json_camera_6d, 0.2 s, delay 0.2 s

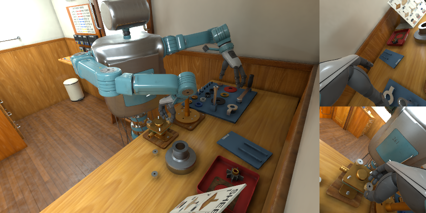R 39 53 753, 10 84 53, -63 -36 69, 30, tips 15 23 124, 25 68 125, 5 69 125. L 333 -122 777, 9 84 54, -43 -45 78, 96, tips 15 12 123, 24 -106 124, 6 -106 125. Base. Camera 1397, -9 -84 -54
{"right": {"position": [0.039, 0.053, 0.753], "rotation": [-0.771, 0.406, -0.490, -0.628, -0.362, 0.689], "gripper": 0.030, "thumb": [0.015, 0.023, 0.124], "index": [0.025, 0.068, 0.125], "middle": [0.005, 0.069, 0.125]}, "left": {"position": [0.333, -0.122, 0.777], "rotation": [-0.896, 0.303, -0.324, -0.434, -0.451, 0.780], "gripper": 0.096, "thumb": [0.015, 0.012, 0.123], "index": [0.024, -0.106, 0.124], "middle": [0.006, -0.106, 0.125]}, "base": [0.000, 0.000, 0.000]}

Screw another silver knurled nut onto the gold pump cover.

{"right": {"position": [0.038, 0.053, 0.751], "rotation": [0.020, 0.541, -0.841, -0.995, 0.093, 0.036], "gripper": 0.032, "thumb": [0.015, 0.023, 0.125], "index": [0.024, 0.070, 0.125], "middle": [0.006, 0.070, 0.125]}, "left": {"position": [0.332, -0.122, 0.777], "rotation": [-0.896, 0.302, -0.324, -0.434, -0.451, 0.780], "gripper": 0.096, "thumb": [0.015, 0.012, 0.123], "index": [0.024, -0.105, 0.124], "middle": [0.006, -0.106, 0.125]}, "base": [0.000, 0.000, 0.000]}
